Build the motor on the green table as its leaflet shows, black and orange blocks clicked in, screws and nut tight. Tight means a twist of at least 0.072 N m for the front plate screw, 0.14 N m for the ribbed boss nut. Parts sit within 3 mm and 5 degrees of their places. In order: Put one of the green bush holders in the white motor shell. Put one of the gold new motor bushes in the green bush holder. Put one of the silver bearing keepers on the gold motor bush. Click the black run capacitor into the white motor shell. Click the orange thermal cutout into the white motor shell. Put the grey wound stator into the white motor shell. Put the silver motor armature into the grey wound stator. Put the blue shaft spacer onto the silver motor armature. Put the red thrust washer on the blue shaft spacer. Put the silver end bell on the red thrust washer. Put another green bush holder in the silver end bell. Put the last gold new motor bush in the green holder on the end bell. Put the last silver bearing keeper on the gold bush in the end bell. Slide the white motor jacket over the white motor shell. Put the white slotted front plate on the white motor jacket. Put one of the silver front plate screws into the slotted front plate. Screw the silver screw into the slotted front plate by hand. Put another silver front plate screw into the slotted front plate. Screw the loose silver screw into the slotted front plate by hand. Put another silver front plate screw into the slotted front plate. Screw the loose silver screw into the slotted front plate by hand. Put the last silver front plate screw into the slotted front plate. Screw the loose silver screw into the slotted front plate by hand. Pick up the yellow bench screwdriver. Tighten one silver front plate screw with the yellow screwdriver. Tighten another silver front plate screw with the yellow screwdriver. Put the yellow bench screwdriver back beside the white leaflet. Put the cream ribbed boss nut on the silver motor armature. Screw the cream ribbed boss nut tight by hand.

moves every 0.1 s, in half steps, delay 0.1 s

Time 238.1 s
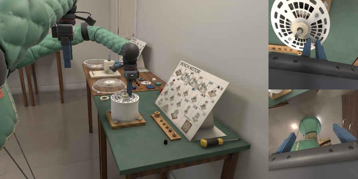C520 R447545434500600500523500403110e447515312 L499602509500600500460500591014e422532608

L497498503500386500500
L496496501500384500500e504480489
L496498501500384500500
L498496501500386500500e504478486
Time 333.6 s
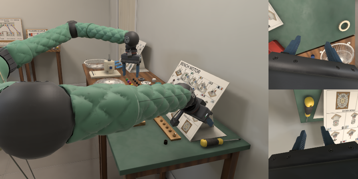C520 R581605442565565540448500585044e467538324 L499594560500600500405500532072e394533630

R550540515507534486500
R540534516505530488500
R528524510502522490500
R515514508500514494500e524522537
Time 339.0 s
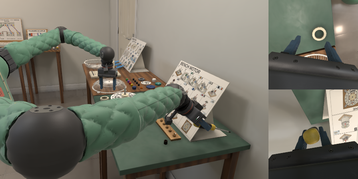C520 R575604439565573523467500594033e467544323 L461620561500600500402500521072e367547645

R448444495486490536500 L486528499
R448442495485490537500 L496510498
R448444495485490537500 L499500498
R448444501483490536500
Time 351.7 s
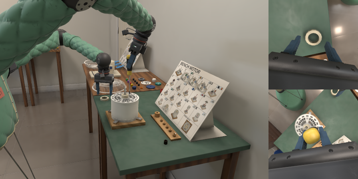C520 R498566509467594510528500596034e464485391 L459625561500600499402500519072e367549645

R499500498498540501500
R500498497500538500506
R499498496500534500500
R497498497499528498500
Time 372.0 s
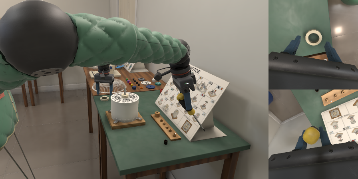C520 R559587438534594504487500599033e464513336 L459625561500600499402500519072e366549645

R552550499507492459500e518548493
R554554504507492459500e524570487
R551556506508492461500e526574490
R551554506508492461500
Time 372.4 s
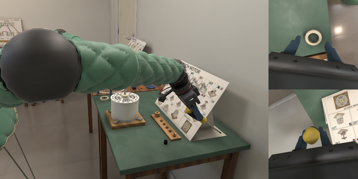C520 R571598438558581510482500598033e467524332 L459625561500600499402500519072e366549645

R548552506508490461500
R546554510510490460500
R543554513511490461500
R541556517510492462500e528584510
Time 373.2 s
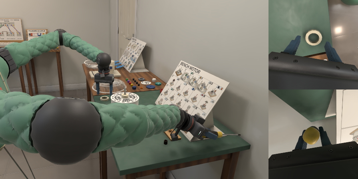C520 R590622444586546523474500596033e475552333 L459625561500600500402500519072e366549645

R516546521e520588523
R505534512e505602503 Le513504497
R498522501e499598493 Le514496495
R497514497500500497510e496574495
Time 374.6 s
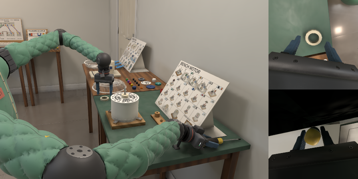C520 R592631447588541524473500596041e475574332 L459625561500600500402500519072e366549645

hold
hold
R499486498
R499478498
R499480498
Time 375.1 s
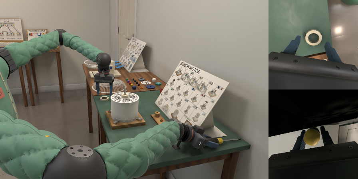C520 R592630447588541524473500596041e475573332 L459625561500600500402500519072e366549645

hold
hold
R499498498502500499460
hold
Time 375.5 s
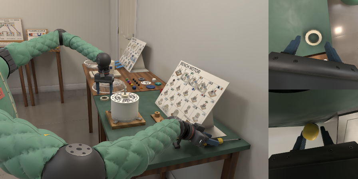C520 R592628447588541524473500596041e475573332 L459625561500600500402500519072e366549645

hold
hold
hold
hold
R499496498501500502500
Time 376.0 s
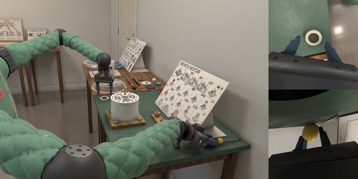C520 R592628447588540525473500596033e475574332 L459625561500600500402500519072e366549645

R499494498515500505500
R497492497529502509500
R499494496538502510500e492532491
R499496496538502510500
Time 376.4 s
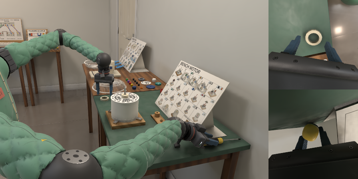C520 R592628447586541531475482595033e473577329 L459625561500600499402500519072e366549645

R499498496533502508500
R499502496528502508500
R499498498518502505500
R499498498510502502510
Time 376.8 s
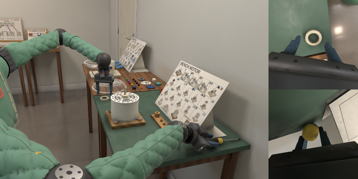C520 R592628447584539537478462590033e471582326 L459625561500600500402500519072e366548645

R498496501503500500507
hold
R499496498
Re508500512
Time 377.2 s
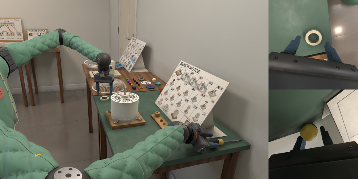C520 R592628447584539538478461589040e471583326 L459625561500600500402500519072e366548645

R499498498
hold
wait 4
R495484494
R492472488
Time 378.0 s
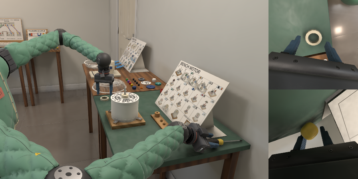C520 R592628447584539538478461589040e471582326 L459625561500600500402500519072e366548645

R489458481
R483454478501500502500e494474487
R468452472501498510500e490454479
R454452468497496518500e483432472 Le513502497
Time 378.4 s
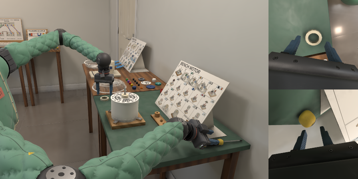C520 R590621443584539538478461589040e468575321 L459625561500600500402500519072e366548645

R446456465496494522500e481428469 Le513506497
R440454465494492524500
R439458466491492524500
R440456465490492525500
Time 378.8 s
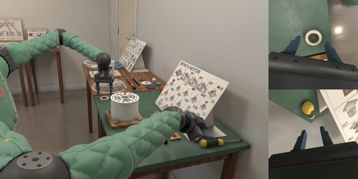C520 R578612436575552540480460590040e462561312 L459625561500600500402500519072e366549645

R439456466488490526500e476440479
R437456465487490525500
R437456465486490523500
R437456465484488524500
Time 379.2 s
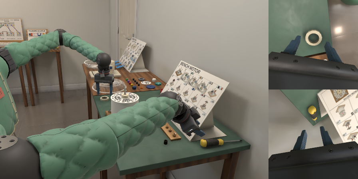C520 R566603429563567539481465592040e455551306 L459625561500600500402500519072e366549645

R439456463483488523500
R439456463482488521500e485468492
R436454463479486521500
R436452463477486520500
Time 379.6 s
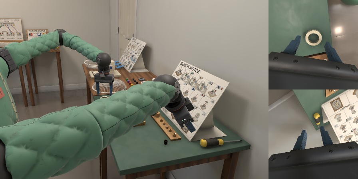C520 R554595421549580535478473594040e449545301 L459625561500600500402500519072e366549645

R439456463476486518500
R440456462476486518500
R439454460475484517500
R440454462473484515500e493472501
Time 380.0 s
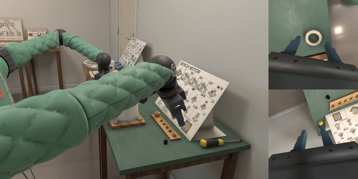C520 R541586413535590525471485595040e445541298 L459625561500600500402500519072e366549645

R446456465476486513500e495472504
R454462471479488510500
R465474478484490509500
R477482486488492505500
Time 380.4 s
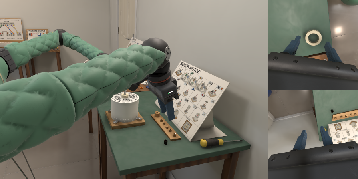C520 R531578407526596514462497593040e442537297 L459625561500600500402500519072e366549645

R489490491
hold
hold
hold
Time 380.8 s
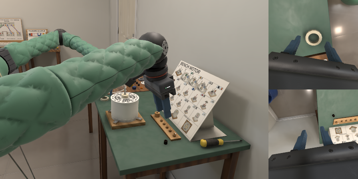C520 R529577405524596511460499592040e442536297 L459625561500600500402500519072e366549645

L497524500500498500500e514502495
L497546500
L497540500
L497516500
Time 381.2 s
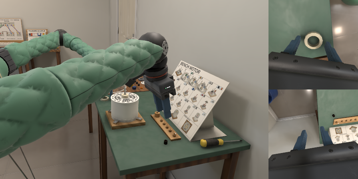C520 R529577405524596511460499592040e442537297 L459632561500600500402500519072e368550645

hold
hold
L499498498500500500460
L500498500500500500460
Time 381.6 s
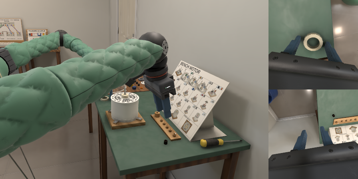C520 R529577405524596511460499592040e442537297 L459633561500600500402500518072e368551645

L498498501500500500460
L498496501500500500460
L497496500500500500490
L497498500500500500490
L497498500500500500490
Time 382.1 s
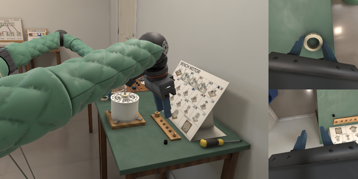C520 R529577405524596511460499592040e442537297 L458633561500600500402500519053e368551645

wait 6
L498498501
L497498503
hold
hold
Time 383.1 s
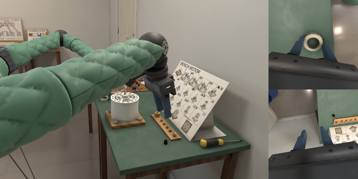C520 R529577405524596511460499592040e442537297 L458633561500600500402500518053e367551645

hold
L500478500
L500456497
L505426488e516472491
L510408472e531462484
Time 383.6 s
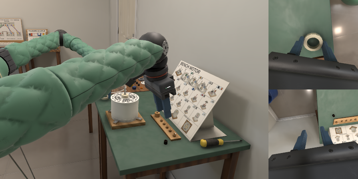C520 R529577405524596511460499592040e442536297 L459627561500600500402500518053e367548645

L525410449500498500500e556452473
L537424430
L544434419
L544438417500498500500
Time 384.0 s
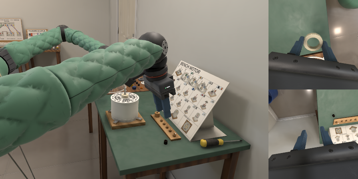C520 R529577405524596511460499592040e442536297 L465610549500600500402500518053e380539638

R496496501 L544438417e590456445
L542438418e585452442
L543438415
L542440418500498500500
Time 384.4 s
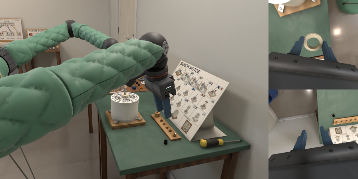C520 R529577405524596511460499592040e442536297 L474598532500600500401500517053e396529627

L544440417e578464434
L545440415499498498500e574462430
L546448412e576468426
L544466414499498498500e577482425
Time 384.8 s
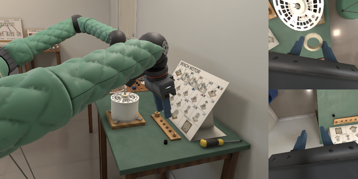C520 R529577405524596511460499592040e442536297 L484586514500600500401500515053e411520614

L542502421e574498430
L536536434500498500500e568514441
L521546463
L504532489
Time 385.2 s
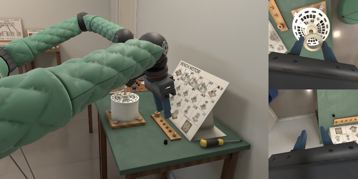C520 R529577405524596511460499592040e442536297 L493588498499600500401499514053e423520602

L497518503
L495508504
hold
L497500500
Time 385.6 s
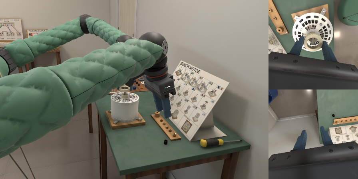C520 R529576405524596511460499592040e442536297 L493593498500600500401500514053e423522603

hold
hold
hold
hold
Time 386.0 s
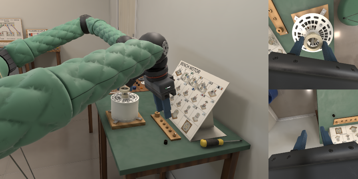C520 R529577405524596511460499592040e442536297 L493593498500600500401500514053e423522603

L497496503
L495496504
hold
hold
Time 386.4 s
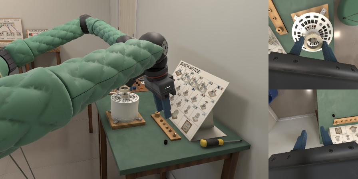C520 R529577405524596511460499592040e442536297 L493593498500600500401500514053e423522603

hold
L501512502
L501526502
L501530502
L498520501e510512494
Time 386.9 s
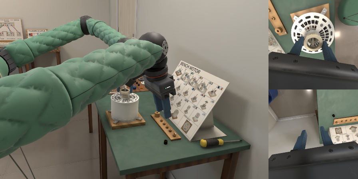C520 R529577405524596511460499592040e442536297 L493597498500600500401500514053e424525603

L496514501
L496512501
hold
hold
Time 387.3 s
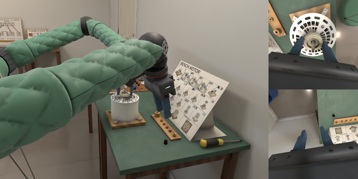C520 R529577405524596511460499592040e442536297 L493599498500600500401500514053e424525603

hold
hold
L497500503499542498500
L497500503499584498500e511528501
L498500504500604500500
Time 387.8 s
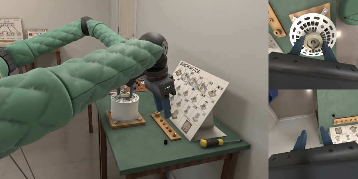C520 R529577405524596511460499592040e442536297 L493599498500600500405500532053e425527604

L498500504502606499500e513530499
L498500504502610499500
L498500504500608500500e513530497
L498500504500608500500
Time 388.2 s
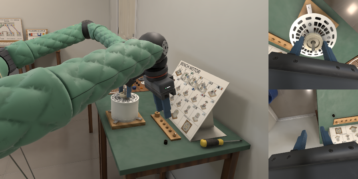C520 R529577405524596511460499592040e442536297 L493600498500600500454500589053e426532605

L498500504500606500500e511528498
L500500503500606500500
L500500503500606500500e512524495
L500500503502608499500
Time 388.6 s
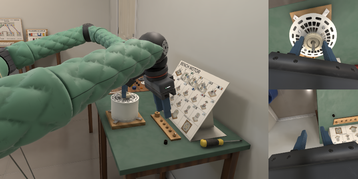C520 R529577405524596511460499592040e442536297 L493600498500600500526500596053e426537606

L500498503502602499500e510524496
L500498503500568500500
hold
hold
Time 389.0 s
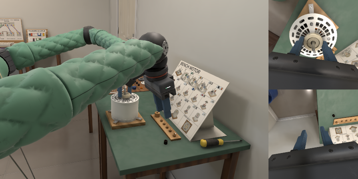C520 R529577405524596511460499592040e442536297 L493600498499600500575500567053e427540606

hold
L498498501500500497510
L498498501500500497509
hold
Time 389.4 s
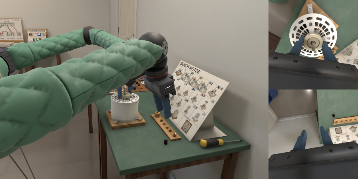C520 R529577405524596511460499592040e442536297 L493600498500600500575500566062e427540606

L498498501500500500500
L496496501500476500500
L496496501500432500500e506490489
L497496503500398500500
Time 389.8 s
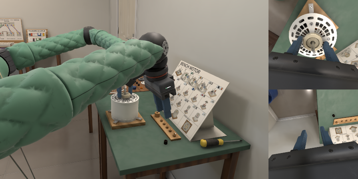C520 R529577405524596511460499592040e442536297 L493600498500600500559500580062e427539606

L498496501500386500500e505480488
L498498501500384500500
L497496500500386500500e505482488
L496498501500384500500
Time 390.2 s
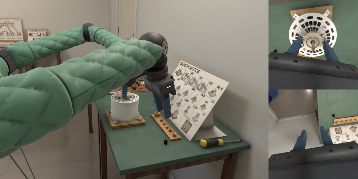C520 R529577405524596511460499592040e442536297 L493600498500600500482500598062e426534605

L498496501500384500500e504480489
L498496501500384500500
L498496501500386500500e502478487
L497498503500382500500
